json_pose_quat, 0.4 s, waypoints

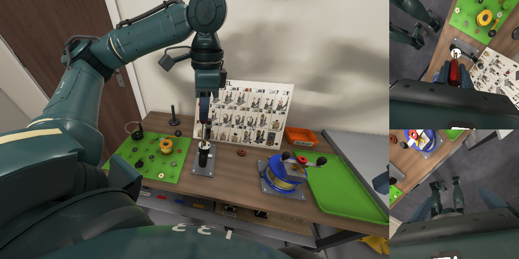R 317 -154 317, 0 0 -100, 0 -100 0, 110. L 360 218 280, 0 0 -100, 79 62 0, 23. Base. Head 37 40. Camera 97 51 482, 61 46 -64, 60 -80 0
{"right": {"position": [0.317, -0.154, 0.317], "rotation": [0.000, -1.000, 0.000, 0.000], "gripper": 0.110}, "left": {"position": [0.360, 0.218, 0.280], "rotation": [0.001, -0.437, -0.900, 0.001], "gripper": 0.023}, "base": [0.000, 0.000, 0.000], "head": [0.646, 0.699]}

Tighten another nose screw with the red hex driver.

{"left": {"position": [0.360, 0.218, 0.286], "rotation": [0.001, -0.435, -0.900, 0.000], "gripper": 0.000}, "head": [0.643, 0.700]}
